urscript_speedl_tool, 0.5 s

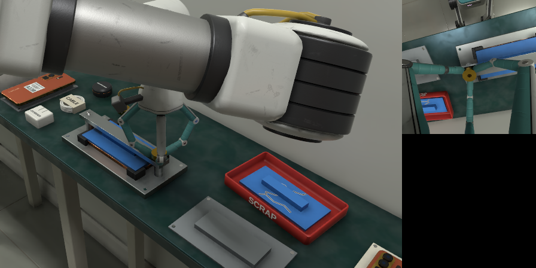R -48 589 705, -1 100 0, -10 0 99, 23, tips 0 -17 167, 17 6 166, -14 11 166. Base. Camera 623, 3 58 81, 100 -6 0

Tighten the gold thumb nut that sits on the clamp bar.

speedl(in_tool([-0.001, -0.003, 0.004, 0.00, 0.00, 0.02]), a=5)
rq_move(244)
set_thumb([0.000, 0.000, 0.000])
set_index([-0.002, 0.003, -0.001])
set_middle([-0.001, -0.003, 0.002])
set_base([0.000, 0.000, 0.000])
